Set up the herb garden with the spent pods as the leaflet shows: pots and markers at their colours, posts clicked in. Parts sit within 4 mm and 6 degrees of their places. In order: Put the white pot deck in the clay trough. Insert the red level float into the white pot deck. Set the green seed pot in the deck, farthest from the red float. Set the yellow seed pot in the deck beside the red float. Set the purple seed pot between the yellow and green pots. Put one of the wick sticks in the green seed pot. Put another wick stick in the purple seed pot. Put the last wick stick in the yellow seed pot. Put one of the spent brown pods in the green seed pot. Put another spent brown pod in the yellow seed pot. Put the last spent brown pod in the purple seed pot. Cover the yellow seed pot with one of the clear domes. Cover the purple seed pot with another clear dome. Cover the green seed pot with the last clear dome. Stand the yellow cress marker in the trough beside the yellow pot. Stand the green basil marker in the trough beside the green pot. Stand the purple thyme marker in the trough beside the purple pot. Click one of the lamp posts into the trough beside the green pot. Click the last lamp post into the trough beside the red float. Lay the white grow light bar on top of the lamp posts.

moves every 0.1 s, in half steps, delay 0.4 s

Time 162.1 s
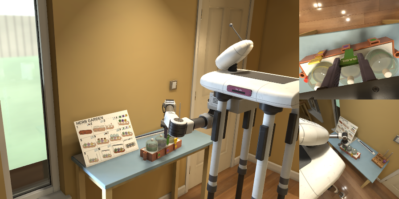C517 R535698674500600501432501427035e542643585

hold
hold
hold
R500512502
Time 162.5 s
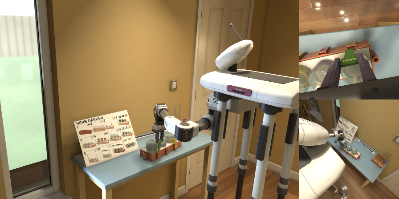C517 R523701664500600501433501426035e550646577

R500524502
R500530502
R500528500
R500528500
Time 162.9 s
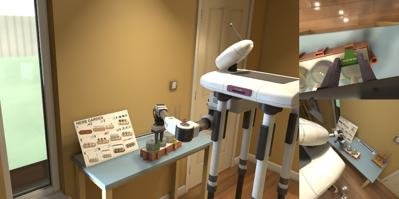C517 R522702663500600501433500425035e551646577

R500528500
R500528500
R500526500
R500516500
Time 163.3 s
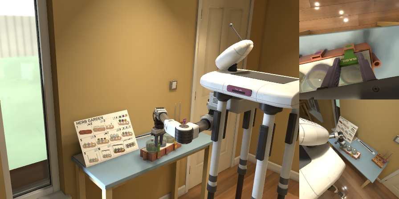C517 R522708663500600501433501425035e550649577

R500506500
hold
hold
R502500500498500500511
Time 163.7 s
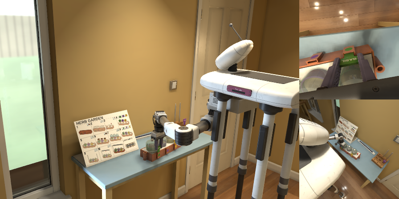C517 R522714663500600501433501425035e550651577

hold
R500500500
hold
hold
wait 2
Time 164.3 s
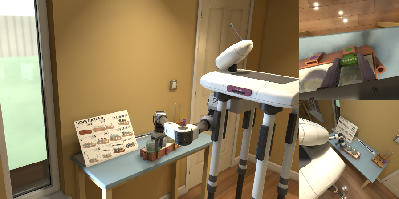C517 R522714663500600500433500426035e550651578

hold
hold
R500468502e500494498
R503436507
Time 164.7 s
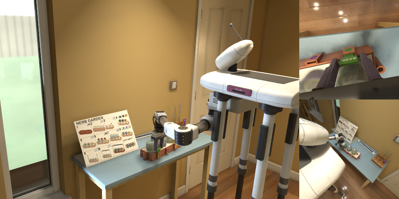C517 R522714663500600500433500425046e550651578

R511420532
R523426560500502500500
R532442586
R538460597500504500500
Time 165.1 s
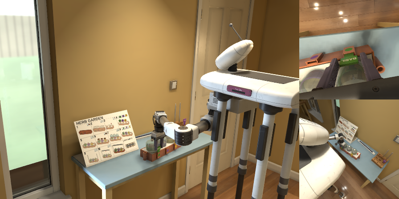C517 R522712664500600500433500425046e550651578

R541476603
R541484605500504500500
R541490605
R541496605500504498500
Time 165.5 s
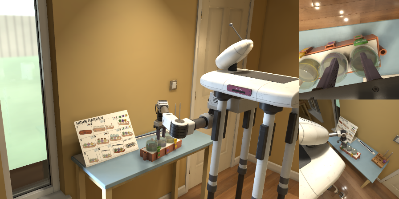C517 R526697674499600500433500426046e542643586

R541500605
R542502608502504500500
R542504608
R541504605502504500500
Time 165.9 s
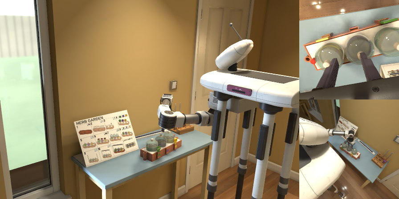C517 R535693696499600499431499428046e529639606

R541506605
R541508605500504500500
R541510605
R541510605502504500500
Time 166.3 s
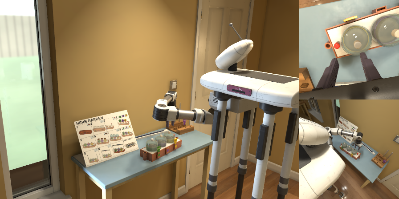C517 R544693718500600500429499429046e521637631

R541510605
R541510605502504500500
R541512605
R541514605500504500500
